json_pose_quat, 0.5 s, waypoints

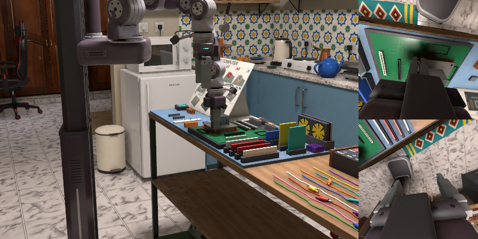R 291 -379 296, 0 0 -100, 0 -100 0, 94. L 401 -58 68, 0 0 -100, -22 98 0, 8. Base. Camera 39 -1748 512, 12 96 -24, 99 -13 -1
{"right": {"position": [0.291, -0.379, 0.296], "rotation": [0.001, -1.000, 0.000, 0.001], "gripper": 0.094}, "left": {"position": [0.401, -0.058, 0.068], "rotation": [0.002, -0.111, 0.994, -0.001], "gripper": 0.008}, "base": [0.000, 0.000, 0.000]}

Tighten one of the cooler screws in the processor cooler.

{"right": {"position": [0.291, -0.379, 0.295]}, "left": {"position": [0.400, -0.058, 0.068], "rotation": [0.001, -0.039, 0.999, 0.000], "gripper": 0.023}}
